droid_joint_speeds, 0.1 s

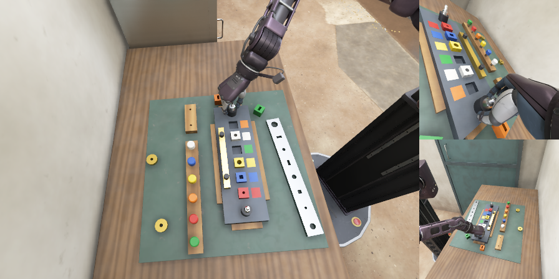R joints 96 84 -124 119 47 -36 48, 425 -318 52, 1 0 -100, 99 17 1, 19, tips 13 17 105, 12 60 106, 6 38 53, -8 36 47, -18 35 43. Torso joints 701. Base. Camera 630 17 599, -16 -43 -89, -91 41 -3

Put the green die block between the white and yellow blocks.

[0.05, 0.04, 0.04, 0.05, 0.10, -0.07, -0.09, 0.77, 0.000, 0.000, 0.000, 0.000, 0.000, 0.000, 0.000, 0.000, 0.000, 0.000, 0.000, 0.000, 0.000, 0.000, 0.000, 0.000, 0.000, 0.000, 0.00]
